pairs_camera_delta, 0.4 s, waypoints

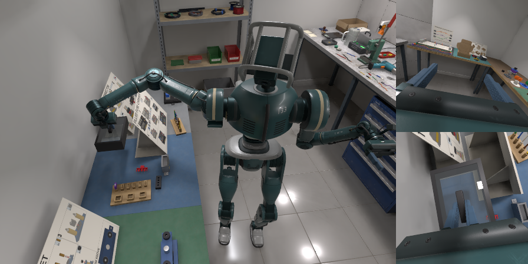R -460 -28 1247, -2 37 93, 99 -10 6, 15. L 753 132 906, 3 70 -71, -100 1 -3, 110. Base. Camera 1029, -4 -76 -65

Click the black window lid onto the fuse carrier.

R: position x=+32 y=-122 z=-80 rotation rx=+0.0 ry=+0.2 rz=-0.1 grip=-7 | L: position x=+0 y=+0 z=+0 | base forward=+0 left=+0 turn_left=+0.0
